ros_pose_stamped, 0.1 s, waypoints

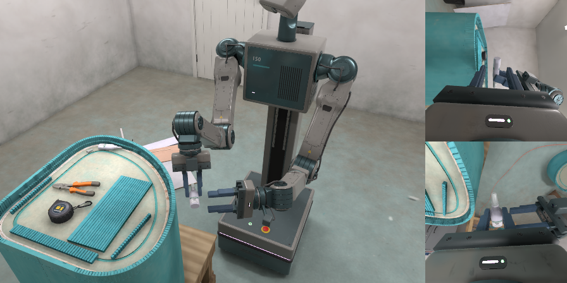R 758 -48 1012, 35 23 -91, -56 83 0, 27. L 763 16 1004, 56 -83 4, -9 -1 100, 46. Camera 1353 326 1700, -72 -37 -58, -45 89 -1
right_pose: {position: {x: 0.7581, y: -0.0478, z: 1.0123}, orientation: {x: -0.285, y: 0.934, z: 0.061, w: 0.208}}
right_gripper: {position: 0.0266}
left_pose: {position: {x: 0.7628, y: 0.0165, z: 1.0044}, orientation: {x: 0.671, y: 0.175, z: 0.238, w: 0.680}}
left_gripper: {position: 0.0463}

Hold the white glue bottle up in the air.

right_pose: {position: {x: 0.7580, y: -0.0494, z: 1.0118}, orientation: {x: -0.285, y: 0.933, z: 0.062, w: 0.210}}
right_gripper: {position: 0.0000}
left_pose: {position: {x: 0.7635, y: 0.0152, z: 1.0039}, orientation: {x: 0.671, y: 0.175, z: 0.238, w: 0.680}}
